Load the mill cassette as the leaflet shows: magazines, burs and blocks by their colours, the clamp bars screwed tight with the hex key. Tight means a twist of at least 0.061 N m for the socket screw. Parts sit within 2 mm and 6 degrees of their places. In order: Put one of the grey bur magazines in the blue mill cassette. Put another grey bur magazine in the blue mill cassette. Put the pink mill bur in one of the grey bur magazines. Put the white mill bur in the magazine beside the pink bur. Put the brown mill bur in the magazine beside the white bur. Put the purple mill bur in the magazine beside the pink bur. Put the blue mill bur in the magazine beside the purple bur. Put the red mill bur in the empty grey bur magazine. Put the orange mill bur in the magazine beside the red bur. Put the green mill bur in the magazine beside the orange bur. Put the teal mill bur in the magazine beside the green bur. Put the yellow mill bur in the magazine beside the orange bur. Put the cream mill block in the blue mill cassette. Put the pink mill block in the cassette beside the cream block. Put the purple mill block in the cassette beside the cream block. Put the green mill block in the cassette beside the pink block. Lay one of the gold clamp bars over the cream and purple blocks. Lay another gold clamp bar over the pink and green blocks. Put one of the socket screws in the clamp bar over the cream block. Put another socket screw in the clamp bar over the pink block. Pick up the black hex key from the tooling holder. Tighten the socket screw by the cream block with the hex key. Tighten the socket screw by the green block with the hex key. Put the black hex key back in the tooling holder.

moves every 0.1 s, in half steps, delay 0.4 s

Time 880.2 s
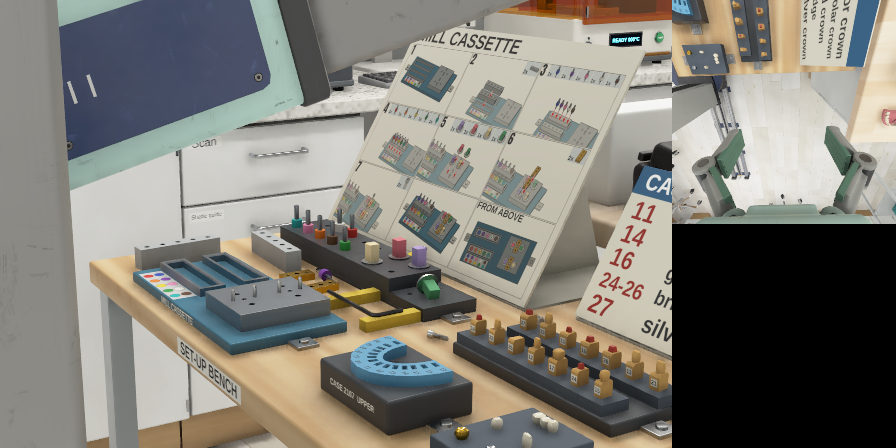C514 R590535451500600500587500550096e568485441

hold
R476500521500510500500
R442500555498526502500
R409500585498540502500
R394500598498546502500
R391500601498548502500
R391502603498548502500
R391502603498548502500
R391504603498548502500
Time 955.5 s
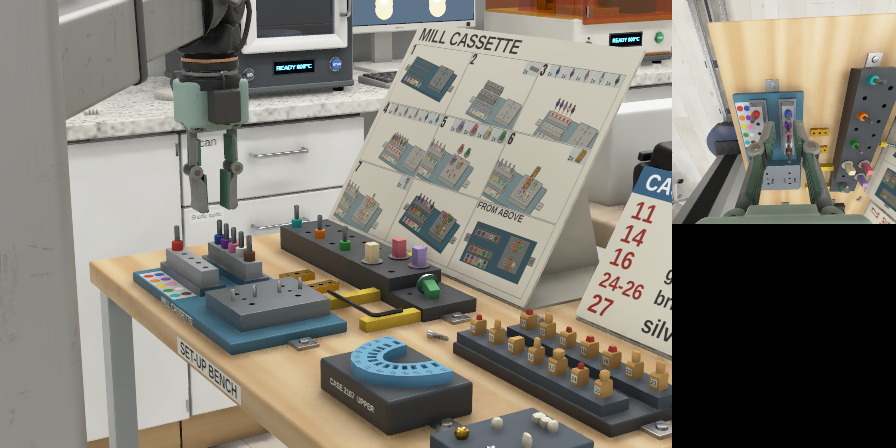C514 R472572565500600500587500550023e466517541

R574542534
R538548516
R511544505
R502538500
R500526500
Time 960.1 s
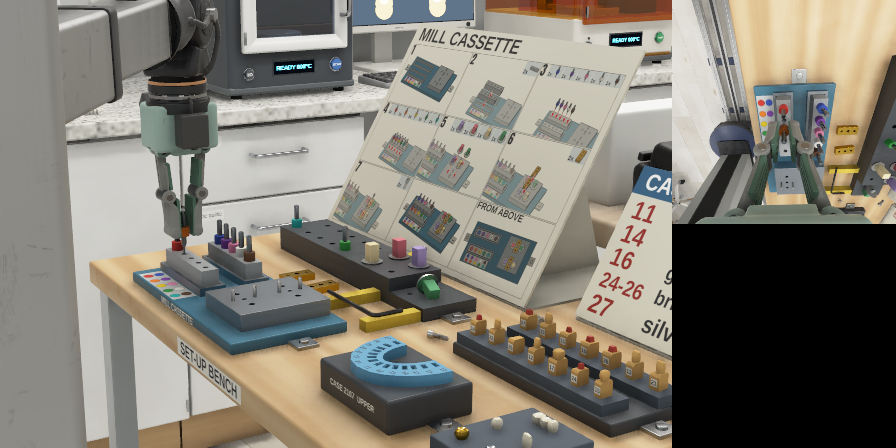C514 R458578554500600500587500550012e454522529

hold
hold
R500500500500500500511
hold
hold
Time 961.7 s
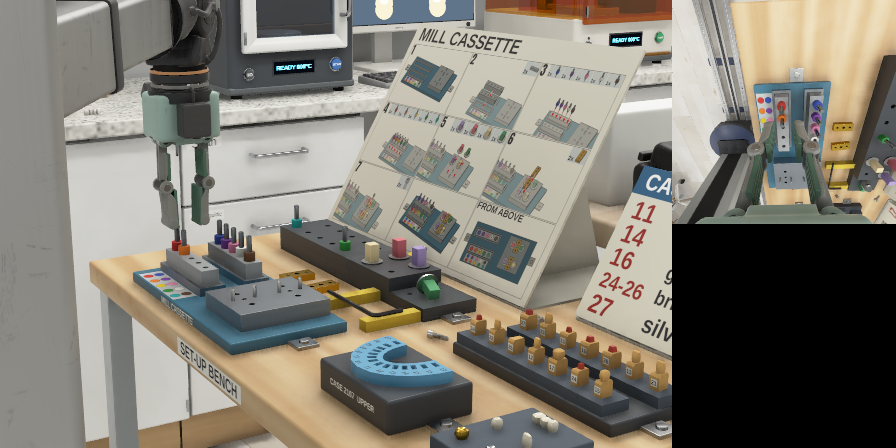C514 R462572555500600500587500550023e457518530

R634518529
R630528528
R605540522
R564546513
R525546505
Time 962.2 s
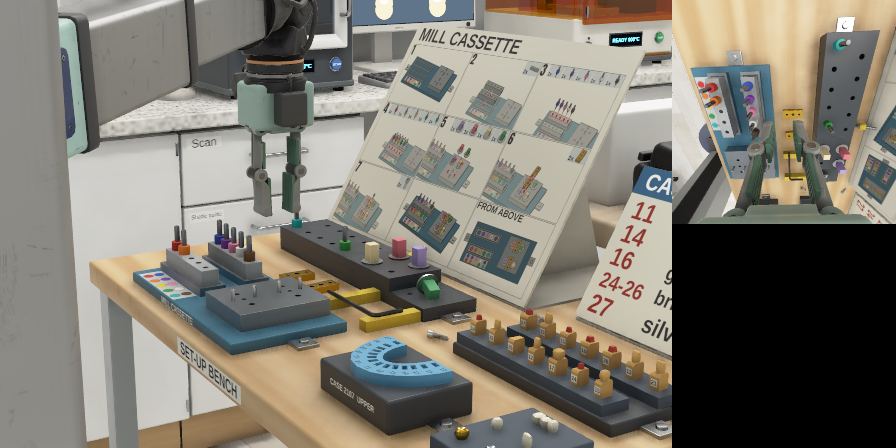C514 R490573561500600500587500550023e482518538

R504542500
R500532500
R500518500
R500506500
hold
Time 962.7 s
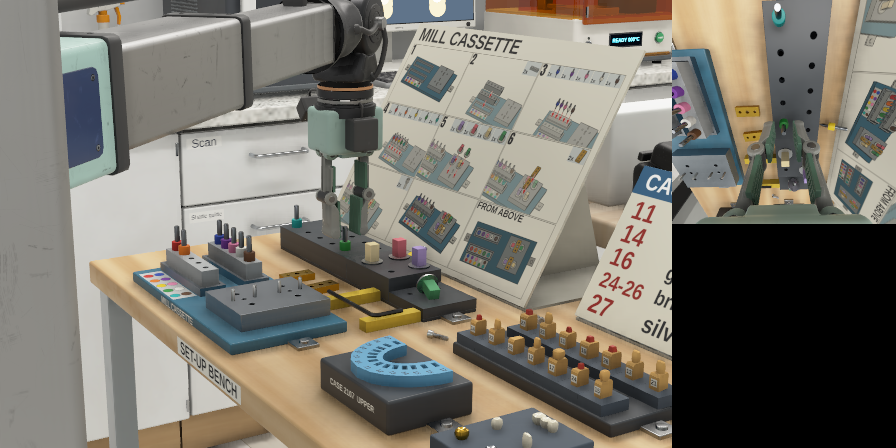C514 R504581564500600500587500550023e494524541

hold
R500500500500500500486
hold
hold
hold
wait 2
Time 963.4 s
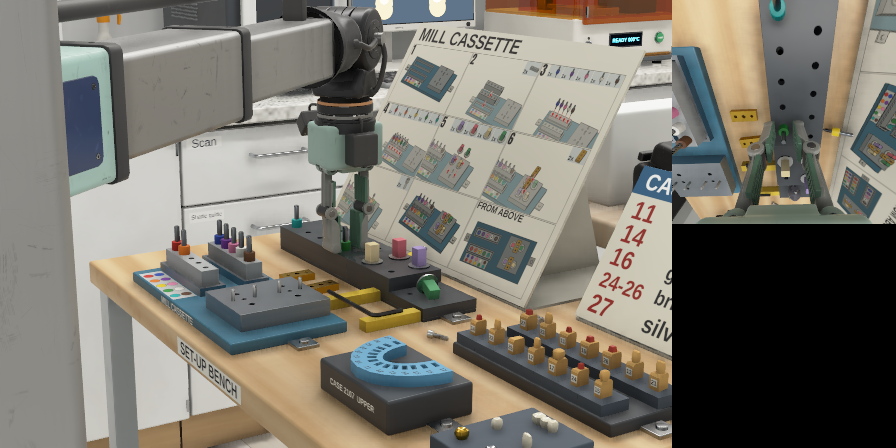C514 R504584564500600500587500550023e494527541

R500498500500500500496
R500482500
R500466500
R500452500
R496448498
R475442489
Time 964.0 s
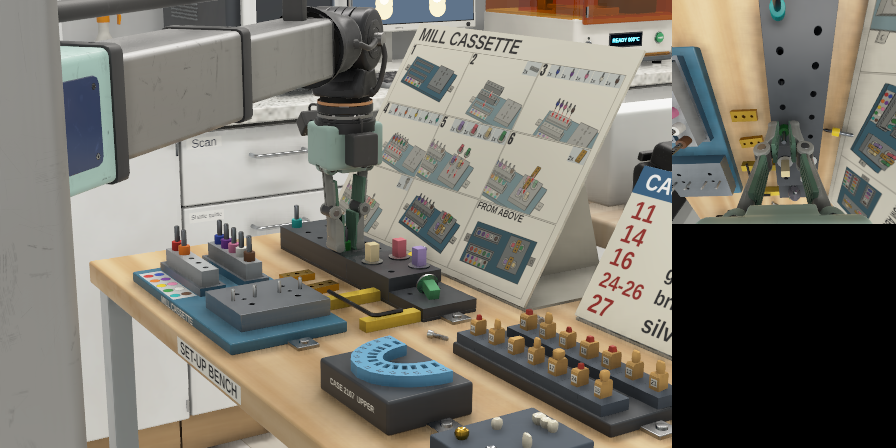C514 R504584564500600500587500550012e494527541

R449436478
R421444463
R405462456
R396480451
R394494451
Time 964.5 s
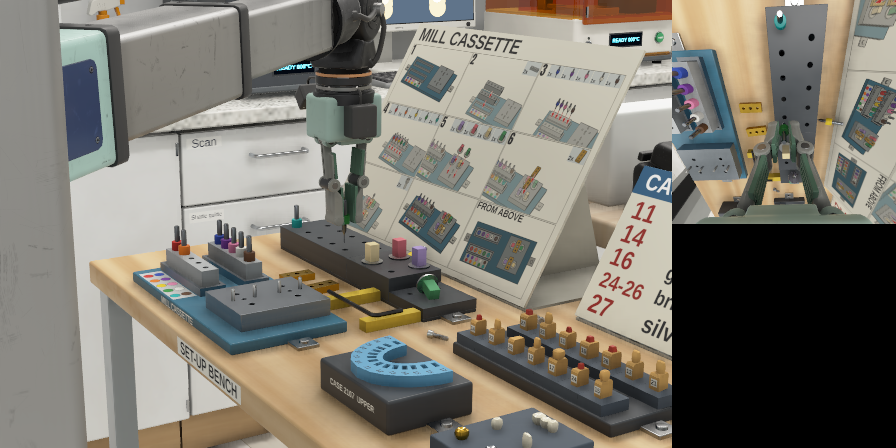C514 R502573563500600500587500550012e491517540

R394504451
R396514453
R405534456
R417548461
R445544474
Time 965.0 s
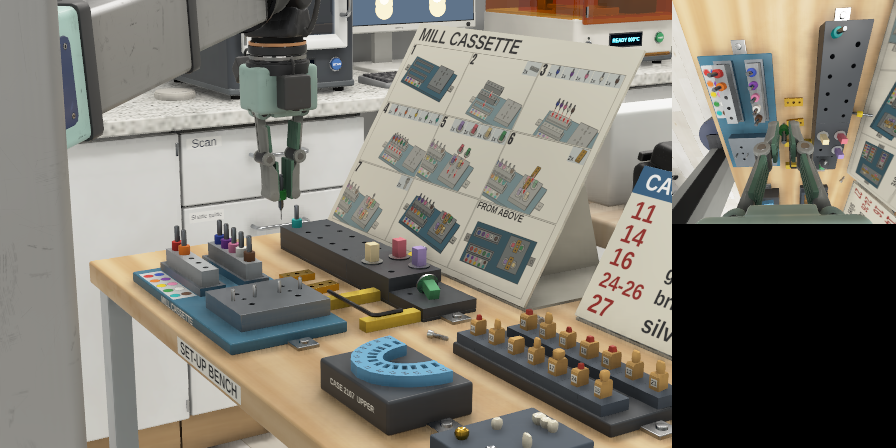C514 R481567554500600500587500550012e471513529

R472526487
hold
hold
hold
hold
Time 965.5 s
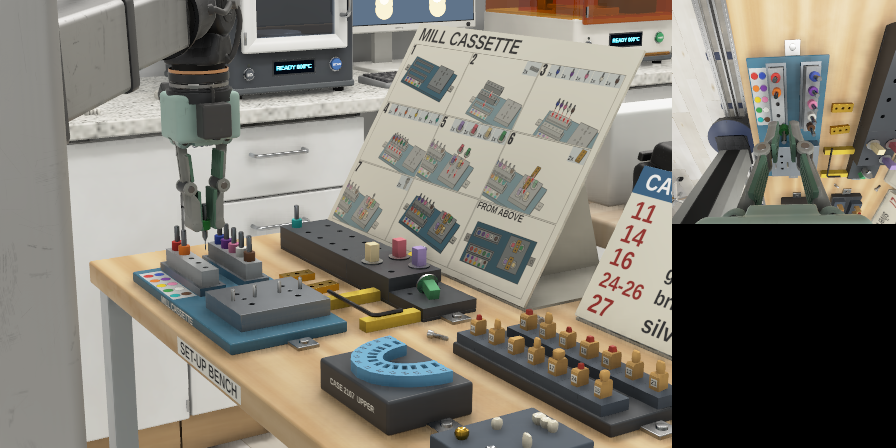C514 R464574545500600500587500550012e458519521

R502506500
R502512498
R502522498
R500532500
R500534500
R500530500
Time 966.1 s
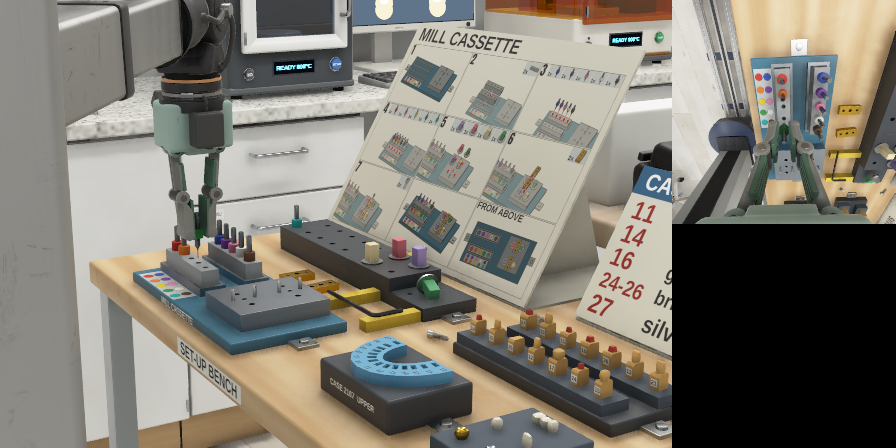C514 R464576545500600500587500550012e458520521

R500520500
hold
hold
hold
R500500500500500500511
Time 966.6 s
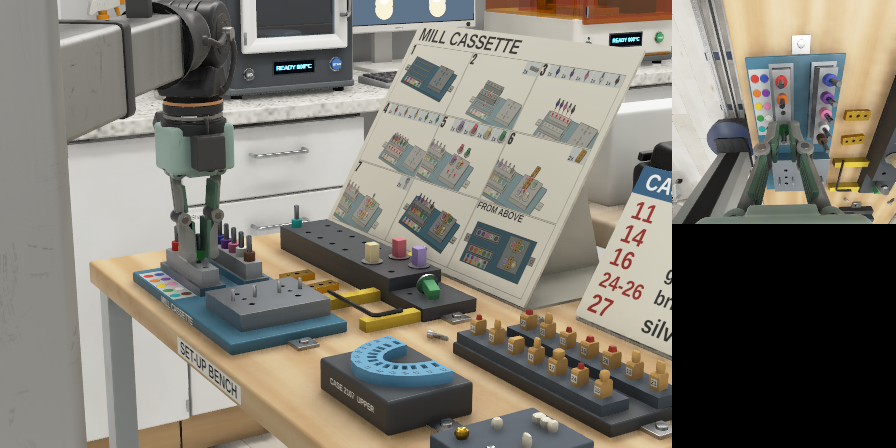C514 R464581545500600500587500550012e458525521

hold
hold
hold
R500484500
R500454500
R510440519
